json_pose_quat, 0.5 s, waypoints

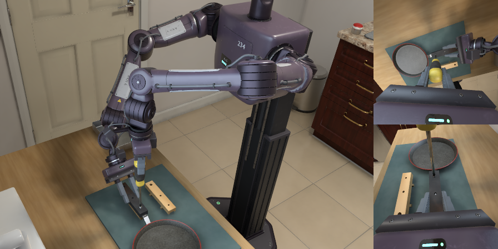R 563 94 56, -7 73 -68, 100 9 -1, 30. L 558 151 242, 0 0 -100, -30 -95 0, 29. Base. Camera 925 927 1042, -45 -67 -60, -86 51 7
{"right": {"position": [0.563, 0.094, 0.056], "rotation": [0.297, -0.618, -0.677, -0.267], "gripper": 0.030}, "left": {"position": [0.558, 0.151, 0.242], "rotation": [0.001, -0.989, 0.151, 0.000], "gripper": 0.029}, "base": [0.000, 0.000, 0.000]}

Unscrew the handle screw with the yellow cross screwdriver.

{"right": {"position": [0.563, 0.095, 0.055], "rotation": [0.297, -0.619, -0.676, -0.267], "gripper": 0.000}, "left": {"position": [0.558, 0.153, 0.241], "rotation": [0.000, -0.910, -0.415, 0.001], "gripper": 0.000}}
